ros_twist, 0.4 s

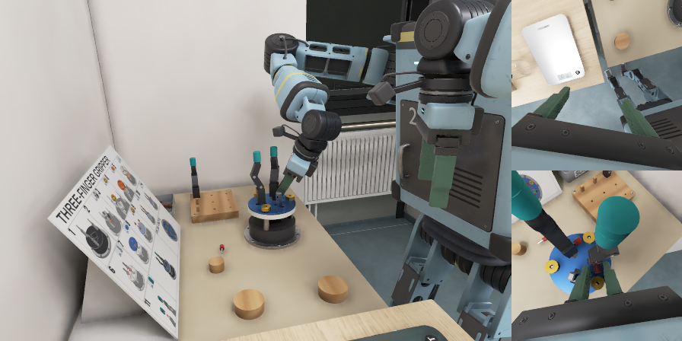R 362 -222 131, 31 -40 -86, -56 -81 18, 24. L 291 194 284, 0 0 -100, -57 -82 0, 94. Base. Camera 663 554 473, -26 -91 -33, -96 29 -4

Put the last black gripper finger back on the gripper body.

right_twist: {linear: {x: -0.028, y: 0.030, z: 0.051}, angular: {x: 0.00, y: -0.01, z: -0.01}}
right_gripper: {position: 0.024}
left_twist: {linear: {x: 0.000, y: 0.000, z: 0.000}, angular: {x: 0.00, y: 0.00, z: 0.00}}
left_gripper: {position: 0.094}
cmd_vel: {linear: {x: 0.000, y: 0.000}, angular: {z: 0.000}}
